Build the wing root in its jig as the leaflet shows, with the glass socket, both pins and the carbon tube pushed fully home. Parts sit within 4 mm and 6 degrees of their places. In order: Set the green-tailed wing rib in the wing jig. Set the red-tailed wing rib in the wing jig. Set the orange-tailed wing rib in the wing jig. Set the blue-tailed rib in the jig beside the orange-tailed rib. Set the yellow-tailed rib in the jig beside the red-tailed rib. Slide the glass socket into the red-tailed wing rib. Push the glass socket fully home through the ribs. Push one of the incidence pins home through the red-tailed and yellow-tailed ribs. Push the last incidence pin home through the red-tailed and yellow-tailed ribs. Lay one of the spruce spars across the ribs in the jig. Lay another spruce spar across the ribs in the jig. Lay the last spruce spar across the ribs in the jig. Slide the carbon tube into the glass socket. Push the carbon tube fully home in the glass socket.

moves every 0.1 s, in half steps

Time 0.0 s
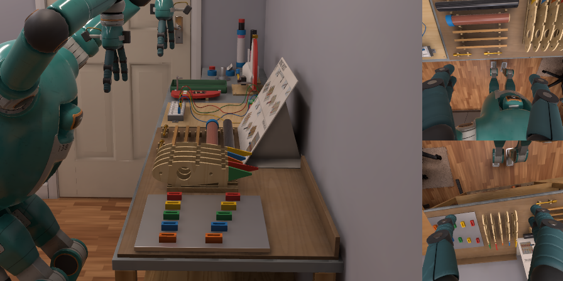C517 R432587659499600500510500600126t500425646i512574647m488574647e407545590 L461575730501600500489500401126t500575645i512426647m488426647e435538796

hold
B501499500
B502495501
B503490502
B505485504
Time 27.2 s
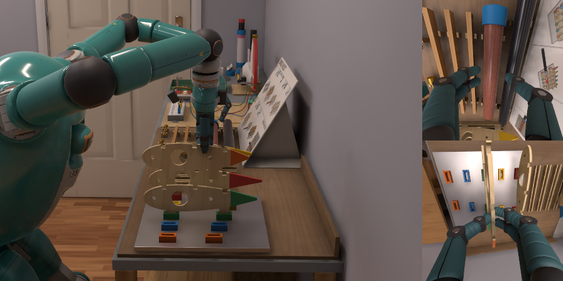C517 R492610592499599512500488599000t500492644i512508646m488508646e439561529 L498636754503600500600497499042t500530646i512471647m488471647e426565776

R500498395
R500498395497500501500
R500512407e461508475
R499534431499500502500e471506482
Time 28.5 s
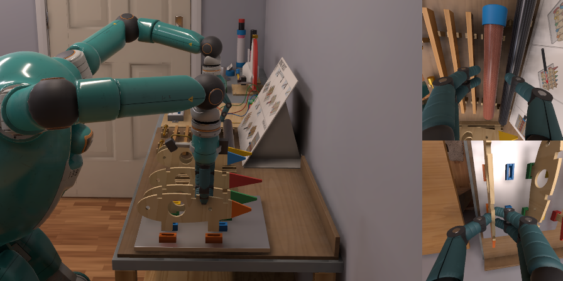C517 R493629561497599512501488599000t500492644i512508646m488508646e427568519 L498636754503600500600497499042t500530646i512471647m488471647e426565776

R500504500
R500508500503500499500
R501510498504502497500
R501512498
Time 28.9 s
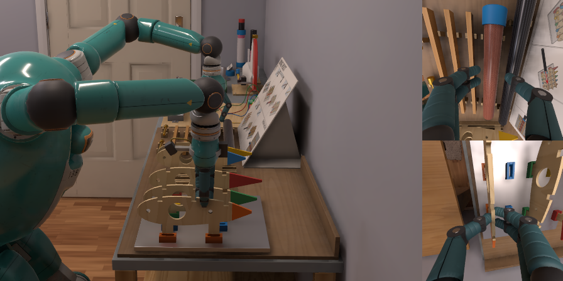C517 R493630560499599513501487599000t500492644i512508646m488508646e426569519 L498636754503600500600497499042t500530646i512471647m488471647e426565776

R500512500
R499512502
R500510500t500526484i500476487m500477487
R500510500
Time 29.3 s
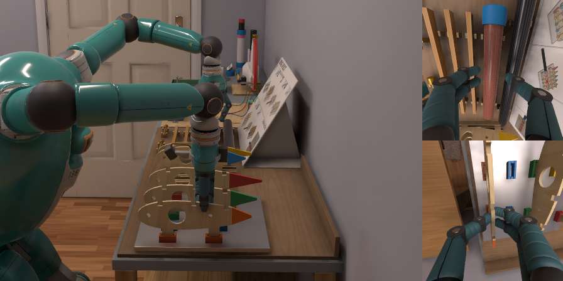C517 R493633560498599513501487599000t500492644i512508646m488508646e426569519 L498636754503600500600497499042t500530646i512471647m488471647e426565776

R500510500
R500512500
hold
hold
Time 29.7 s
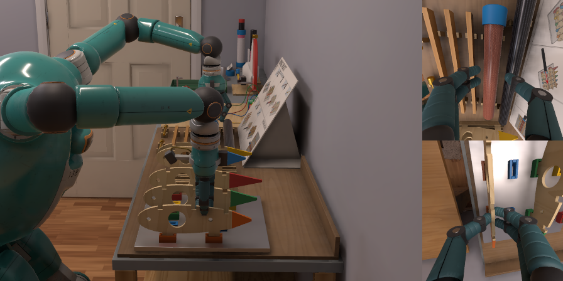C517 R493635560499599513501487599000t500492644i512508646m488508646e426570519 L498636754503600500600497499042t500530646i512471647m488471647e426565776

R500500500
hold
Rt500524486i500478489m500479489
Rt500511495i500490496m500490496
Rt500499500i500501500m500501500
Rt500498500i500502500m500502500
Rt500498500i500503500m500503500
Rt500497500i500503500m500503500
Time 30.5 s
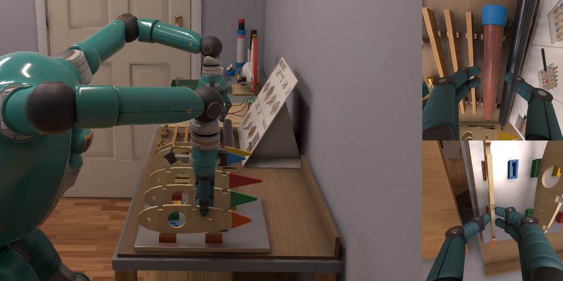C517 R493635560499599513501487599005t500489645i512511647m488511646e426570519 L498636754503600500600497499042t500530646i512471647m488471647e426565776

Rt500495500i500504500m500504500
hold
hold
hold
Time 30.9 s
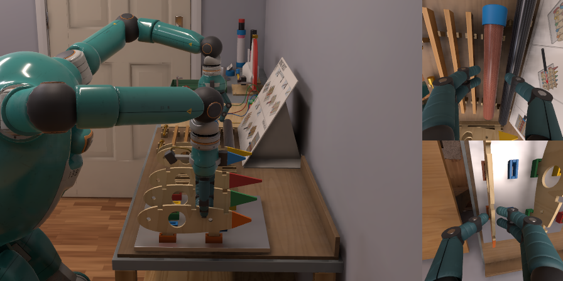C517 R493635560499599513501487599013t500484645i512514647m488515646e426570519 L498636754503600500600497499042t500530646i512471647m488471647e426565776

Ri500501500m500501500
R500486500
R499466502
R499458518
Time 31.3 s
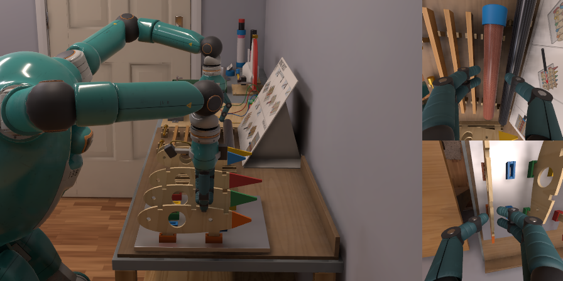C517 R493630561499599513502487599014t500484645i512515647m488515646e426569519 L498636754503600500600497499042t500530646i512471647m488471647e426565776

R501464539
R501480569e531490519
R502494590e540486526
R502500601
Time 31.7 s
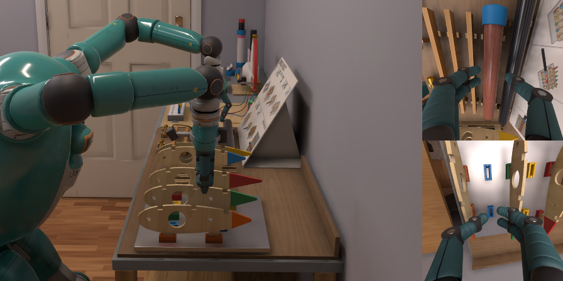C517 R493627574498599513501487599014t500484645i512515647m488515646e432567523 L498636754503600500600497499042t500530646i512471647m488471647e426565776

R501500607
R500502609
R503500608
R503500608e559490559
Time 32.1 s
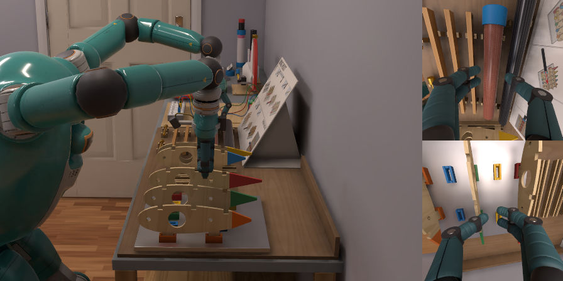C517 R493627601498599513501487599014t500484645i512515647m488515647e445566533 L498636754503600500600497499042t500530646i512471647m488471647e426565776

R501500607e556488564
R501500607e555490571
R503500608e554494577
R502500610e549494581
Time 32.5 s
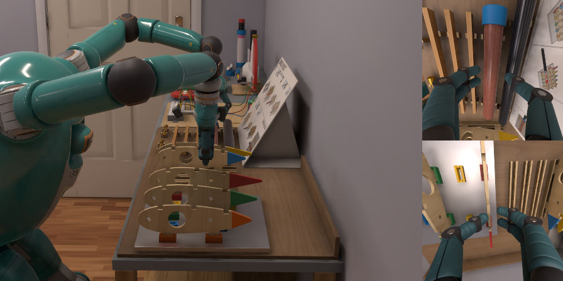C517 R493627622498599513501487599014t500484645i512515647m488515647e457564548 L498636754503600500600497499042t500530646i512471647m488471647e426565776

R503500608e545496586
R502500606e537496586
R501500607501498498500
R502500610
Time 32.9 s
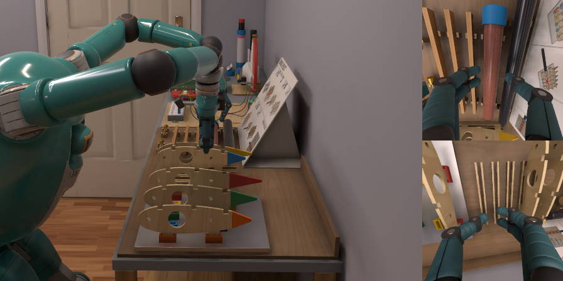C517 R493627649499599512501488599014t500484645i512515647m488515647e466563568 L498636754503600500600497499042t500530646i512471647m488471647e426566776

R503500608
R501500603e514500596
R501500594e507500592
R500508571e503504570
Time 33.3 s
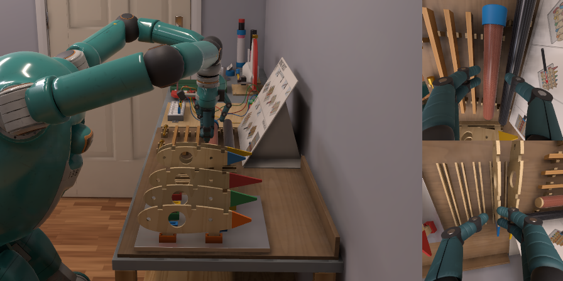C517 R493627668499599512501488599015t500484645i512515647m488515647e469564590 L498636754503600500600497499042t500530646i512471647m488471647e426565776

R500522538e505514541
R502518517
hold
hold
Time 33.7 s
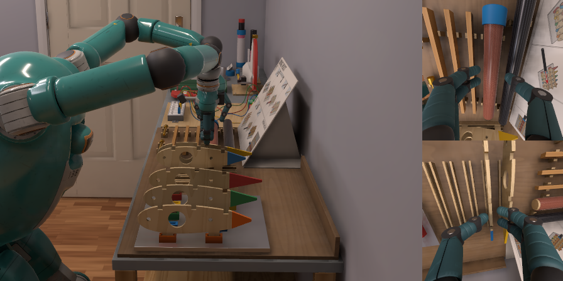C517 R493630674499599513501487599015t500484645i512515647m488515647e470566595 L498636754503600500600497499042t500530646i512471647m488471647e426565776

hold
R498512499
R498524499
R498528499498500499500
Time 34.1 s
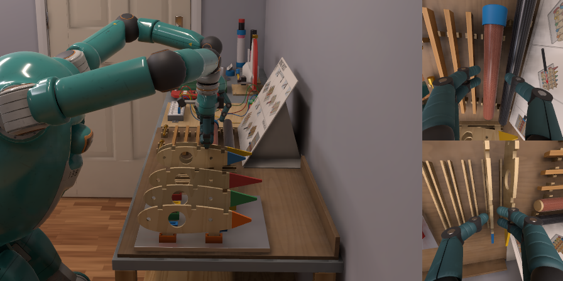C517 R493634674499599513501487599015t500484645i512515647m488515647e470567594 L498636754503600500600497499042t500530646i512471647m488471647e426565776

R497522501
R499520502
R500518500
R501512498
